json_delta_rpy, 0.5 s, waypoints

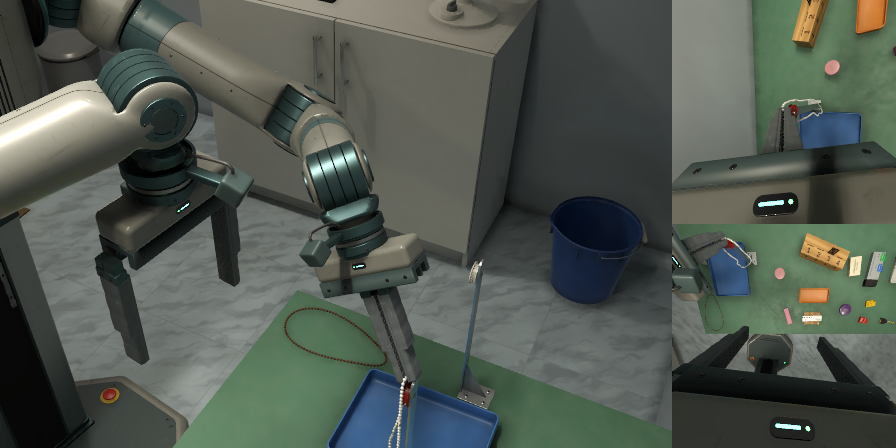R 634 -82 474, 0 0 -100, 0 -100 0, 128. L 807 104 315, 53 -16 -83, -84 -26 -48, 3. Camera 1110 -456 1083, -45 62 -64, 81 59 0

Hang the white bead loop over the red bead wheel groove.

{"right": {"position": {"x": -0.6, "y": 0.8, "z": 0.4}, "rotation": {"roll": 0.0, "pitch": -0.1, "yaw": 0.0}}, "left": {"position": {"x": -3.9, "y": 38.7, "z": -20.9}, "rotation": {"roll": -10.4, "pitch": -1.6, "yaw": 0.2}, "grip": 0.00}}
